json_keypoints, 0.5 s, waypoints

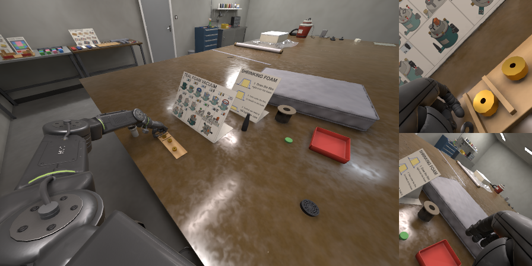R 547 -346 388, 25 6 -97, 94 20 26, 81, tips 13 -10 103, 18 89 104, 3 90 105, -11 90 102, -24 88 86. L 539 511 5, 0 0 -100, -92 38 0, 17, tips 14 -19 90, 14 -60 91, 5 -36 62, -8 -34 56, -18 -32 50. Base. Head 27 43. Camera 126 38 568, 65 33 -68, 45 -89 0
{"right": {"points": [516.3, -353.1, 504.2, 499.2, -356.5, 375.3, 594.2, -336.4, 401.3], "thumb": [12.6, -10.3, 103.3], "index": [17.7, 89.0, 104.3], "middle": [3.3, 89.5, 105.2], "ring": [-10.5, 89.9, 102.2], "little": [-23.7, 87.9, 85.7]}, "left": {"points": [538.7, 511.2, 124.7, 522.2, 518.1, 4.7, 556.1, 504.1, 4.8], "thumb": [13.6, -18.9, 90.0], "index": [14.2, -59.7, 90.5], "middle": [5.3, -36.4, 62.2], "ring": [-7.9, -33.5, 55.6], "little": [-17.7, -32.4, 49.6]}, "base": [0.0, 0.0, 0.000], "head": [0.471, 0.750]}

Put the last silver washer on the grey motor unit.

{"right": {"points": [516.8, -352.3, 504.1, 499.6, -356.4, 375.2, 594.7, -336.5, 401.1], "thumb": [12.5, -10.3, 103.3], "middle": [3.3, 89.5, 105.3], "ring": [-10.6, 89.9, 102.2]}, "left": {"points": [538.6, 511.5, 122.6, 525.8, 516.8, 2.6, 551.4, 506.1, 2.6], "thumb": [14.2, -24.3, 91.0], "index": [14.3, -53.1, 91.7], "middle": [5.3, -36.4, 62.3], "ring": [-8.0, -33.5, 55.6], "little": [-17.4, -32.5, 48.9]}, "head": [0.470, 0.750]}
